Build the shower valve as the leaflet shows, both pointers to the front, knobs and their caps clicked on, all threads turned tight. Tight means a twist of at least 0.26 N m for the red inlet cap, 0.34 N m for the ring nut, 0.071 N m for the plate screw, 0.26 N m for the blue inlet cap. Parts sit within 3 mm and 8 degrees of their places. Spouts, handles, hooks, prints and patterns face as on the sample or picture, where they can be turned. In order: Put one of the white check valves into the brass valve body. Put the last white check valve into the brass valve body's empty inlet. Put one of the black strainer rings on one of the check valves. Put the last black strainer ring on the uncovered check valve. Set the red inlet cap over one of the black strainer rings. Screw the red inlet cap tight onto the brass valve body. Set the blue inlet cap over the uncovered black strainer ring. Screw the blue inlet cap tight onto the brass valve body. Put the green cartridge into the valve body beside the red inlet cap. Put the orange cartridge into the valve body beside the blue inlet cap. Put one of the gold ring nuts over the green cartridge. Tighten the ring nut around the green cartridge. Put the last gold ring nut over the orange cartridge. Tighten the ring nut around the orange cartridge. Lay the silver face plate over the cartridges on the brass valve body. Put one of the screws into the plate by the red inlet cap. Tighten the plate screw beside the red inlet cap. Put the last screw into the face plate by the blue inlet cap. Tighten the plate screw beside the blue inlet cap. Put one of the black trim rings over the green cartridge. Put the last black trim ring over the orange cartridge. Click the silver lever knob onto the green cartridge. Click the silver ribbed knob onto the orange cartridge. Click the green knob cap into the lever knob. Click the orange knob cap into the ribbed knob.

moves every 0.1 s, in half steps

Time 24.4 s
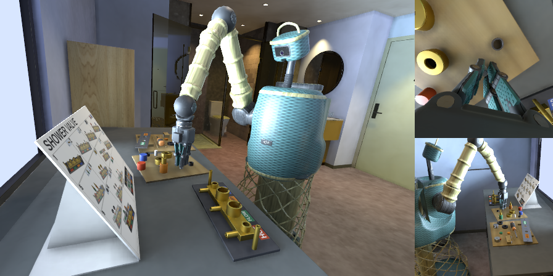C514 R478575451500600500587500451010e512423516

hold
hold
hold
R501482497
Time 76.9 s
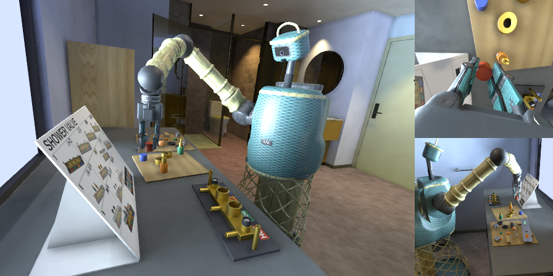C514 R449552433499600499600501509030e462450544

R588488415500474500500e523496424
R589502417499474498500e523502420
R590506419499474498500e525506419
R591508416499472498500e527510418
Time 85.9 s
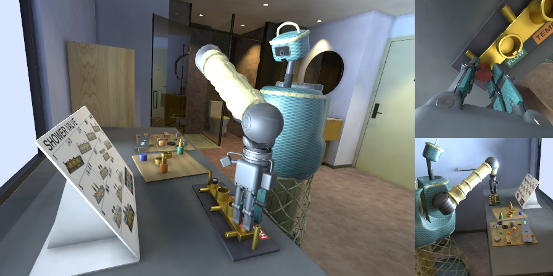C514 R529570358500600499577501564029e501472468

R501500502501608502500
R499500503503608501500e546470493
R499502503503604501490
R499502503503582501500
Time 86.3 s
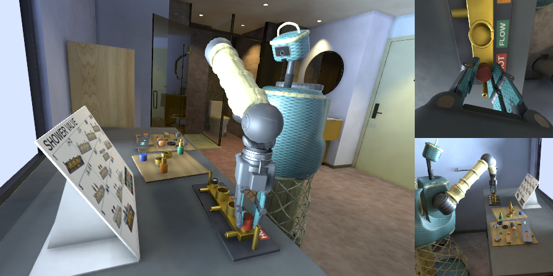C514 R529570358500600499599500489029e510465467

R499502503503556501500
R499502503502528499500
R499502503502510499500
hold
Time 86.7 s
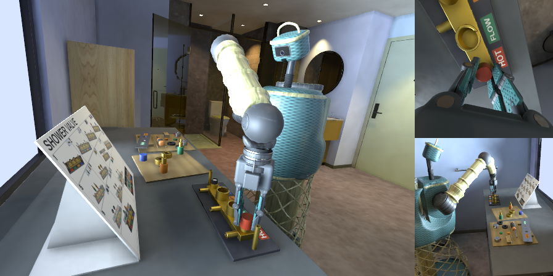C514 R529570358500600499593499464029e514463466

hold
hold
hold
R500500500500500500500
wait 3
R498500501502454499510
R499500503502408499506
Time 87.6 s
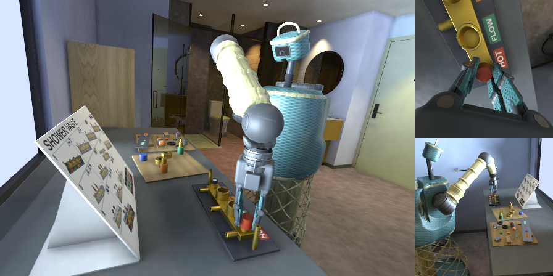C514 R529570358500600499595499468029e512464467

R499500503500394500500e451532504
R503500501498392501500
R502500499500394500500
R502498499500398500500e459534502
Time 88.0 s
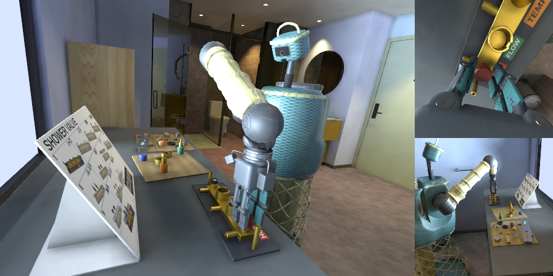C514 R529570358500600499583501555035e503470467

R502500499500420500500
R500500500500454500487
R502500499500520500500
R503500501500578500500e526478499
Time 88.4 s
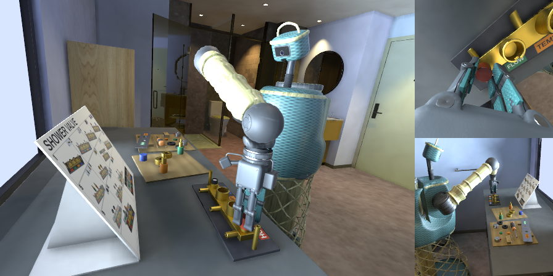C514 R529570358500600499564501577030e499473467

R501500502500604500500
R499502503500608500500
R499502503501608502500e544468494
R499502503503602501490
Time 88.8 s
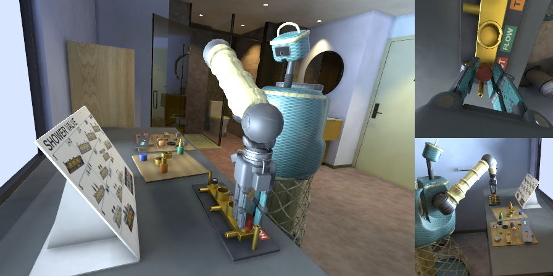C514 R529570358500600499600500508029e508466467

R499502503502570499500
R499502503501534502500
R499502503503518501500
R499502503502516499500
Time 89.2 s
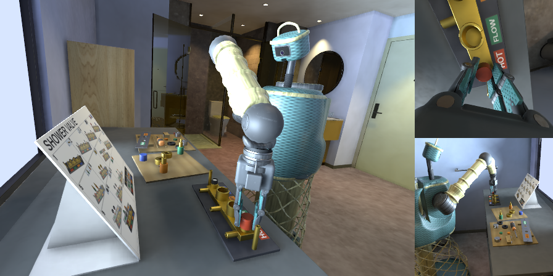C514 R529570358500600499596499473029e513463466

R499502503500516500500
R499502503501506502510
R499502503502462499506
R500500500500418500500e457528503
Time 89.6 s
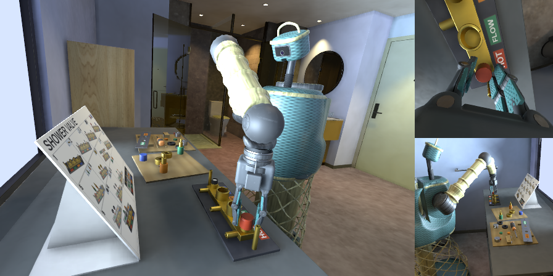C514 R529570358500600499598500479038e512464466

R497500499500398500500
R500500500500392500500
R504498500500392500500
R503498501499398498500e457534503
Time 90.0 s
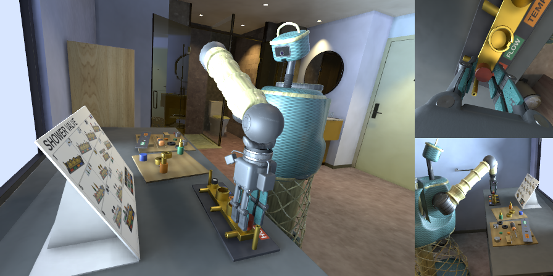C514 R529570358500600499583501555035e503470467

R500500500499420498500
R499502498500454500486
R502500499500518500500
R503500501500578500500e524476499
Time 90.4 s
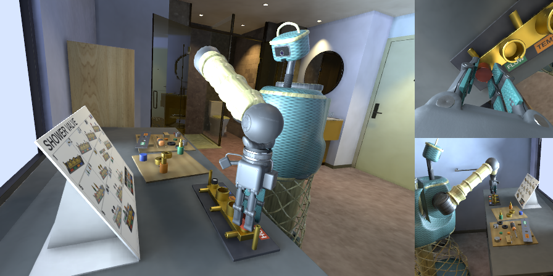C514 R529570358500600499564501577029e499473468

R501500502501604502500
R501500502501610502500e543466497
R501500502501608502500
R498502501500604500490
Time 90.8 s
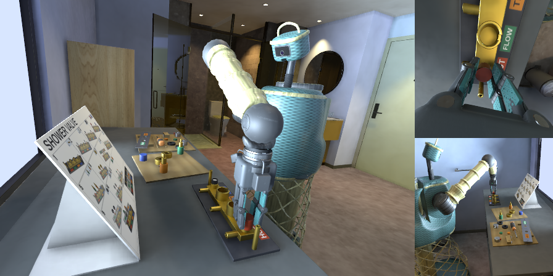C514 R529570358500600499600500508029e508467467

R498502501501582502500
R498502501503552501510e522490496
R498502501500512500506
R498500501501478502500
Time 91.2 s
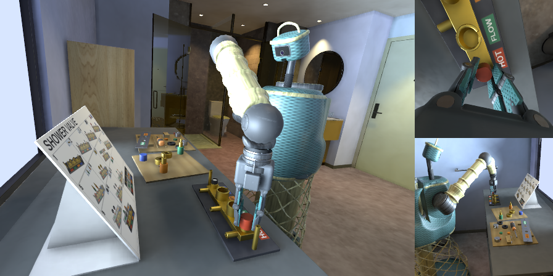C514 R529570358500600499595499469034e513463467

R500500500501466502500
R502500499500464500500
R501500502500464500500
R500498500500460500500
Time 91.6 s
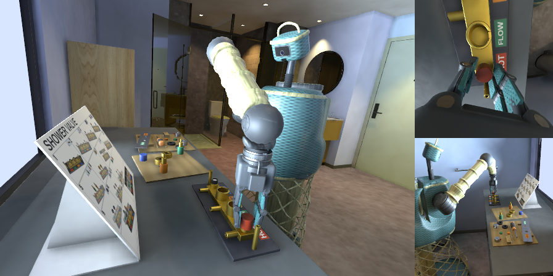C514 R529570358500600499600500495035e510465467

R502498499500434500500e466524503
R502500499500406500500
R500500500500394500500
R500498500500398500500e460534504
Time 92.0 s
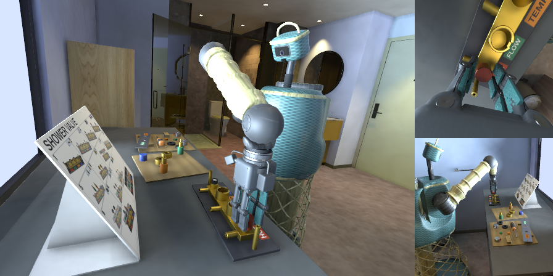C514 R529570358500600499583501555035e502471467

R503498501500420500500
R500502500499454498487
R500500500500520500500
R500500500502578499500e527476496
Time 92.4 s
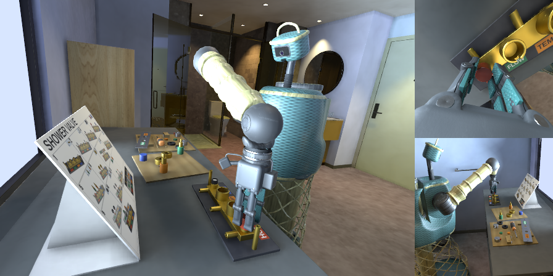C514 R529570358500600498564501577030e499474468

R501500502502604499500
R501500502501610502500e542468495
R501500502501608502500
R498500501502604499490
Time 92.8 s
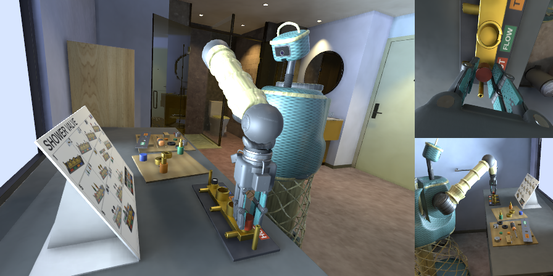C514 R529570358500600499600500508029e507467467

R498500501503582501500
R498500501501554502500
R498500501500526500500e508496498
hold
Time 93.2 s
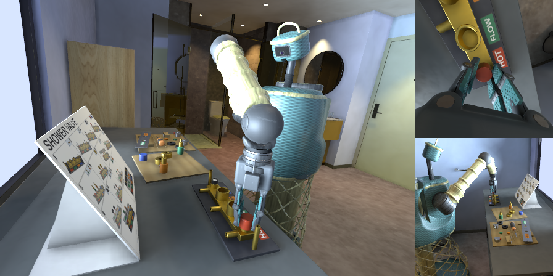C514 R529570358501600499594499465029e513463466

hold
hold
R498500501501500502500
hold
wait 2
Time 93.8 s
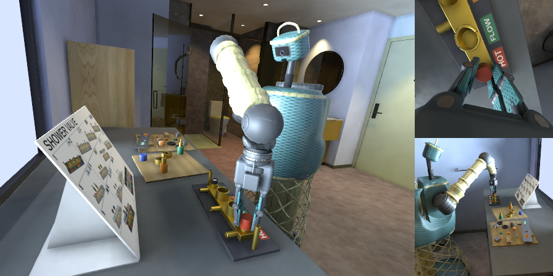C514 R529570358500600499593499464029e513463466

R499500503500454500510
R499500503500408500506
R500500500500394500500e453532503
R502498499500392500500
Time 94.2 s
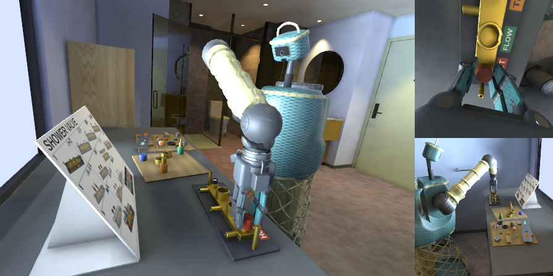C514 R529570358501600499599500517035e506467467

R504500498500392500500e457536503
R502500499498398501500
R500500500498420501500
R500498500500454500486
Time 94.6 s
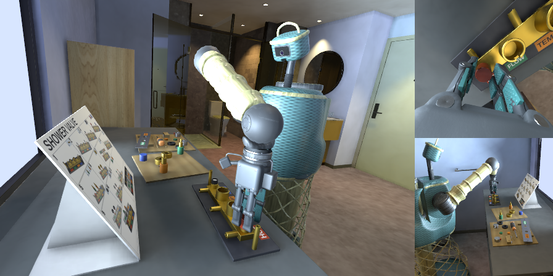C514 R529570358500600498558501581035e498474468

R503500501500520500500e504498498
R500502500500578500500
R501502502500604500500
R501502502501608502500e542468495
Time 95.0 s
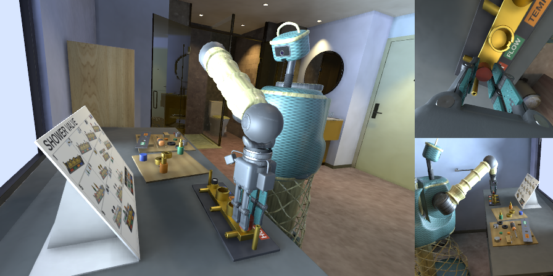C514 R529570358500600498593501538029e503470467

R499502503503608501500
R499504503502604499490
R499504503503582501500
R499504503503546501510
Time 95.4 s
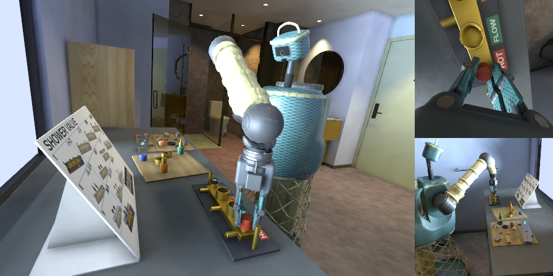C514 R529570358500600499596499472029e512464466

R499502503502482499506e487510500
R500502500500422500500
R500500500500398500500e453532505
R502498499500392500500
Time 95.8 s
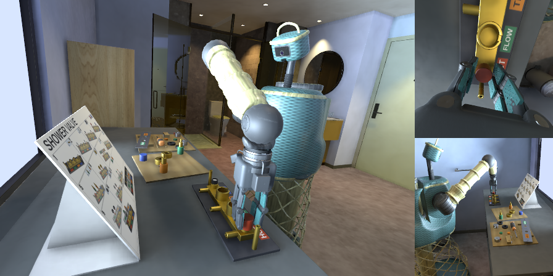C514 R529570358500600499598500518035e506468467

R502498499500392500500
R500500500500398500500e460532504
R500500500500422500500
R500500500500454500487
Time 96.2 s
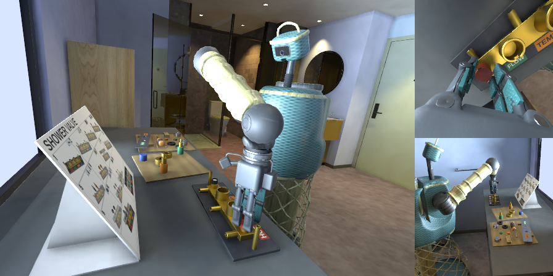C514 R529570358500600499558501581035e498474467

R503500501500518500500
R503500501500578500500e524478499
R501500502500604500500
R501500502500610500500
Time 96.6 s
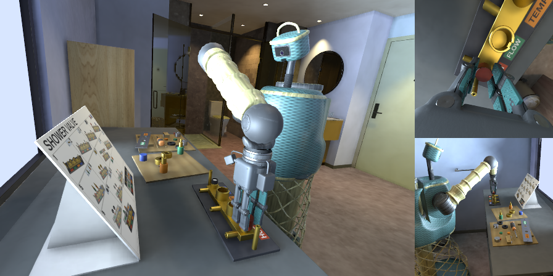C514 R529570358501600499592500538029e502471467

R500502500501610502500e545468496
R498502501501604502490
R498502501500582500500
R498502501501548502510
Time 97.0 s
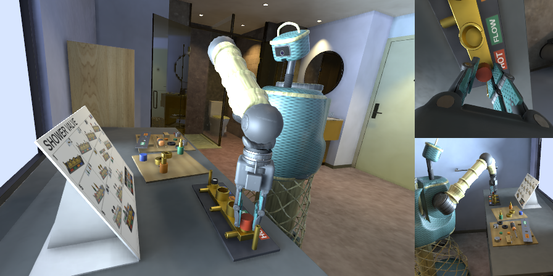C514 R529570358500600499596499472030e511464467

R498502501501482502506
R500500500500422500500e460524504
R500498500500396500500
R500498500500392500500
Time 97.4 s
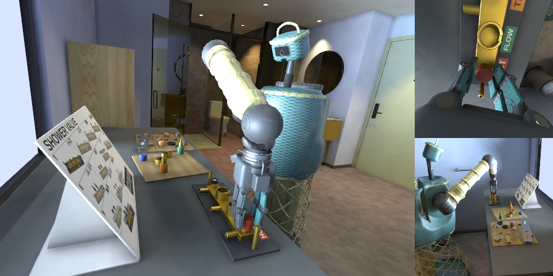C514 R529570358500600499596501528035e506468467

R504498500500394500500e457536503
R502500499499398498500
R497500499499420498500
R500498500500454500486
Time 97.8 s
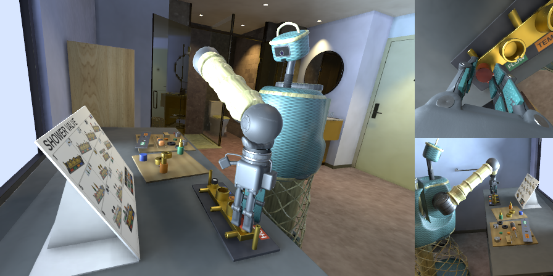C514 R529570358501600499558501581035e498475468

R503500501501520502500
R500502500500578500500e525478497
R501502502500604500500
R501502502500608500500e540468496
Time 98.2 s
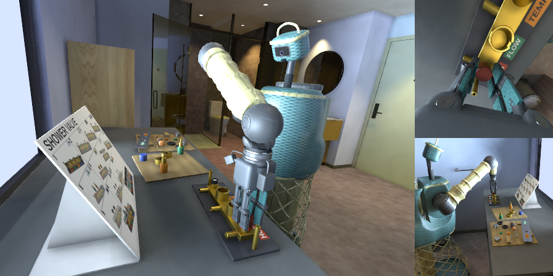C514 R529570358500600498593500537030e502470467

R501502502503608501500
R499502503503604501500e544472494
R498502501502582499500
R498502501502554499500
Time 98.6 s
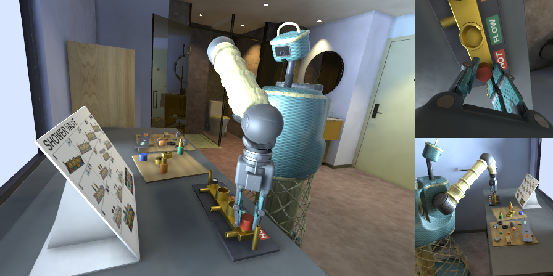C514 R529570358500600499596499471029e511465467

R498502501501526502500
hold
R499502503500502500500
hold
